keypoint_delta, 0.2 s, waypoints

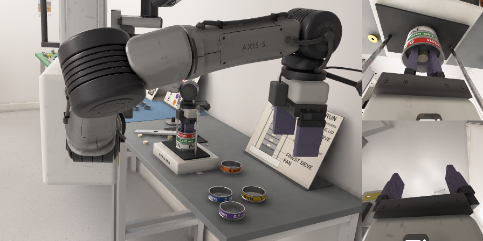R 202 238 696, 0 100 0, 11 0 -99, 94. L 55 586 1728, 0 100 0, 45 0 -89, 23. Base. Camera 721, 2 30 95, 100 -5 0

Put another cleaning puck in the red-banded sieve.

L500500500507501488494501513 B500500500
